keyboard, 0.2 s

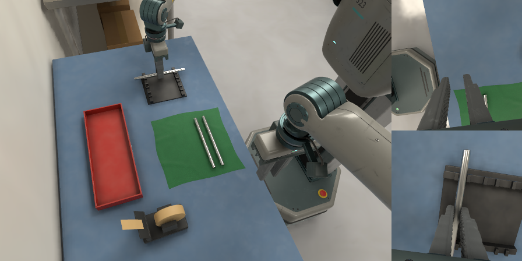R -105 728 736, 0 100 0, 31 0 -95, 12. L 201 568 256, 0 100 0, -95 0 -30, 24. Base. Camera 756, 4 84 55, 100 -5 0

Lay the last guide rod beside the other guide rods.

R> d1 r20 s1 x12
